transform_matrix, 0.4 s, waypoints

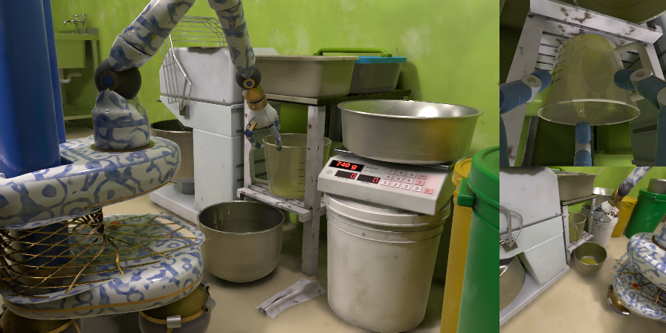R 535 -66 487, 53 15 -84, 15 95 27, 70, tips 0 -43 147, 37 21 147, -37 22 147. Camera -414 -1027 769, 64 72 -26, 75 -66 1
matrix: -0.835 0.153 0.528 0.535 0.270 0.951 0.150 -0.066 -0.479 0.268 -0.836 0.487; gripper: 0.070; thumb: 0.000 -0.043 0.147; index: 0.037 0.021 0.147; middle: -0.037 0.022 0.147

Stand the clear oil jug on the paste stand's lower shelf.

matrix: -0.874 0.173 0.454 0.488 0.257 0.958 0.130 -0.075 -0.412 0.230 -0.881 0.499; index: 0.038 0.022 0.146
